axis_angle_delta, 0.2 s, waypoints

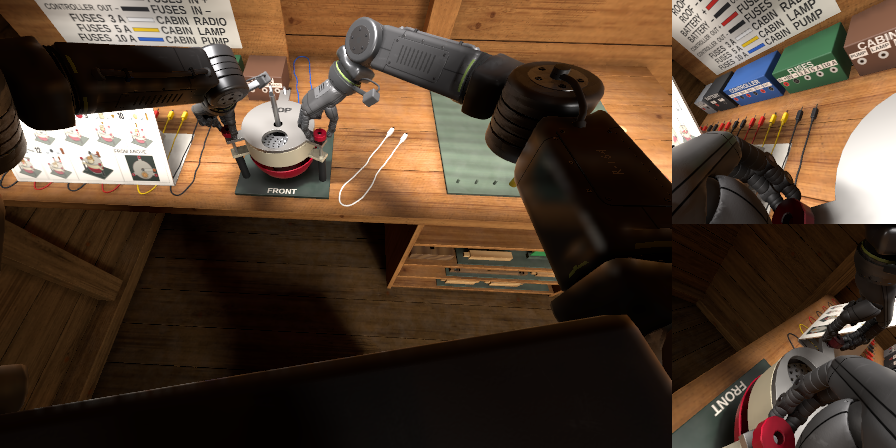R 613 -47 988, 0 0 -100, 4 100 0, 25, tips 12 20 105, 20 58 106, 5 56 106, -8 34 56, -18 33 50. L 654 152 989, 0 0 -100, -80 -60 0, 25, tips 12 -18 105, 20 -55 105, 5 -56 106, -9 -34 56, -18 -33 50. Base. Camera 124 -9 1445, 49 -7 -87, -15 -99 0

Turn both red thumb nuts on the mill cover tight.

right position: -0.1 0.0 0.0; rotation: -0.01 0.00 -1.00 27.0; gripper: 0.7; thumb: 0.1 1.4 -0.4; index: 0.0 -0.9 -0.2; middle: -0.1 -0.4 -0.3; ring: 0.0 0.0 -0.2; little: 0.0 0.0 -0.2
left position: -0.2 -0.1 0.0; rotation: 0.00 0.01 -1.00 27.3; gripper: 2.1; thumb: 0.0 -0.2 -0.1; index: 0.0 0.3 0.0; middle: 0.0 0.0 0.0; ring: 0.0 0.0 -0.1; little: 0.0 0.0 0.0
base: 0.0 0.0 0.0
